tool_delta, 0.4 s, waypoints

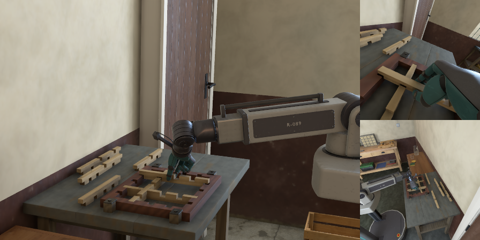R -12 577 1698, -31 94 12, 36 0 93, 13, tips 16 33 122, 24 61 123, 7 61 122, -8 29 64, -17 31 57. Base. Camera 614, 1 22 98, 100 -3 0

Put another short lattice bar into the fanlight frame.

R499500504500500500487t502515494i498493498m499493497r500500500l501500501
